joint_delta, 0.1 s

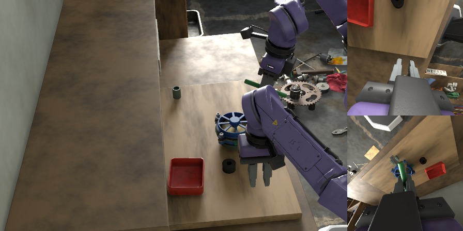R joints 141 22 78 108 -22 -106 -43, 378 -18 223, 20 -8 -98, 41 91 1, 11. L joints 112 59 87 120 -31 -121 16, 415 201 131, 0 0 -100, -100 -5 0, 21. Torso joints 607. Base. Camera 538 1027 982, 6 -78 -62, -100 -1 -7

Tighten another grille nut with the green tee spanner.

R471517496464525488463489 L500500500500501500500500 B500500500
